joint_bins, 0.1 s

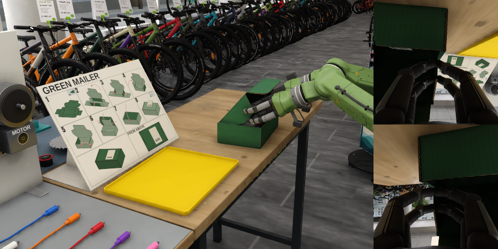R joints -25 -27 14 118 134 57 111, 505 -106 939, 89 -1 -46, 3 100 4, 0, tips 19 -8 130, 18 5 130, -18 6 131, -18 -9 131. L joints -33 -24 5 126 123 66 118, 483 94 948, 89 5 -45, -8 100 -5, 0, tips 19 6 146, 18 -7 146, -18 -8 146, -18 8 146. Torso joints 747. Base. Camera 51 1204 1341, 49 -81 -34, -86 -50 -4

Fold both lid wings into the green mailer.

128 128 128 128 128 128 128 0 128 128 128 128 128 128 128 128 128 128 128 128 127 128 127 128 126 127 130 0 128 128 128 128 128 128 128 128 128 128 128 128 128 128 128 128
